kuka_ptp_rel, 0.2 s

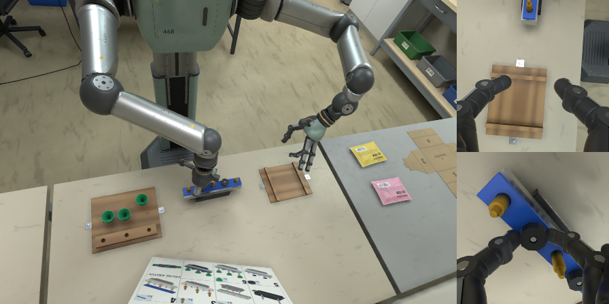R joints 83 8 -105 76 -73 -2 14, 539 -11 84, -1 0 -100, -81 58 1, 23, tips 0 -21 144, 23 86 142, 0 20 146, -23 83 143. L joints 74 70 -73 98 -74 22 121, 513 313 234, 6 -53 -85, -100 -2 -5, 46, tips 0 32 145, 23 -103 129, 0 -31 147, -23 -102 129. Torso joints 863. Base. Camera 910 -149 972, -47 27 -84, 27 95 15

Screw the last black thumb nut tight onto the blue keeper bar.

R: PTP_REL {A1 0.75, A2 -0.23, A3 -1.20, A4 0.11, A5 0.78, A6 1.02, A7 0.92}
R: GRIP(24.4)
R: SET_thumb({thumb_x 0.0, thumb_y -5.9, thumb_z 2.0})
R: SET_index({index_x 0.0, index_y 1.5, index_z -0.8})
R: SET_middle({middle_x 0.0, middle_y 10.2, middle_z 3.0})
R: SET_ring({ring_x 0.0, ring_y 1.4, ring_z -1.0})
L: PTP_REL {A1 0.06, A2 -0.04, A3 0.01, A4 -0.02, A5 -0.06, A6 0.00, A7 0.03}
L: GRIP(45.9)
